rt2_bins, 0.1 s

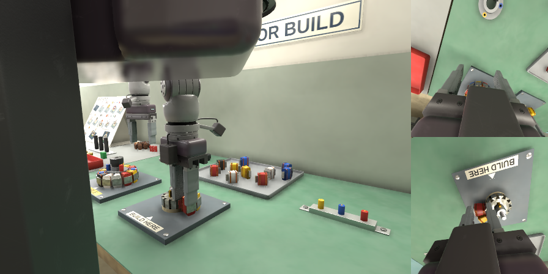R 215 -104 54, 0 0 -100, 67 75 0, 31. L 562 106 110, 0 0 -100, -32 -95 0, 71. Base. Camera -258 -197 259, 98 10 -17, 9 -100 -2

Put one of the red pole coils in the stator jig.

0 128 128 128 128 128 128 152 128 128 128 128 128 128 62 128 128 128
